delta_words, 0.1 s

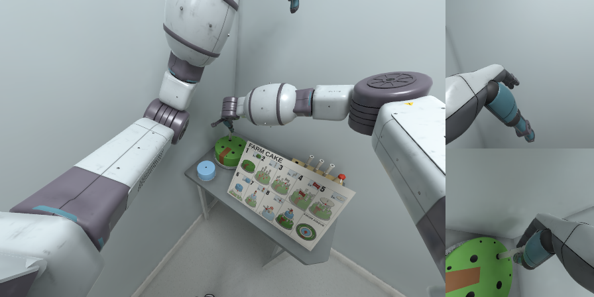R 46 536 700, 30 94 17, -33 -6 94, 4, tips 22 40 153, 24 72 155, 9 56 78. L 207 -30 589, 60 74 30, -32 57 -76, 119, tips 22 14 152, 30 -130 154, 6 -130 154. Base. Camera 689, 0 71 70, 100 0 0

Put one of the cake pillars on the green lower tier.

R down 5 away 1 tipaway 0 close 3t503517495i502484495m500500500 L right 0t500500500i500500500m500500500 B500500500
